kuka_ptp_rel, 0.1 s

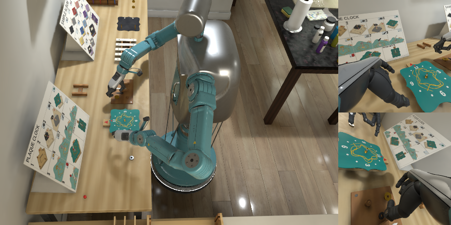R joints 40 25 -53 114 30 -76 21, 442 -40 41, 0 0 -100, 76 65 0, 25, tips 16 19 107, 16 75 108, 6 43 74. L joints 28 82 -56 130 33 -25 83, 391 236 65, 0 -54 -84, -100 -1 0, 50, tips 15 1 125, 15 -94 126, 6 -34 76. Torso joints 307. Base. Camera 313 1066 1333, -9 -60 -79, -100 4 8

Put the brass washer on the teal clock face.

R: PTP_REL {A1 -0.01, A2 -0.04, A3 -0.10, A4 0.01, A5 -0.18, A6 0.00, A7 0.01}
R: GRIP(21.9)
L: PTP_REL {A1 -0.03, A2 0.04, A3 0.00, A4 0.01, A5 -0.05, A6 0.05, A7 0.05}
L: GRIP(49.9)
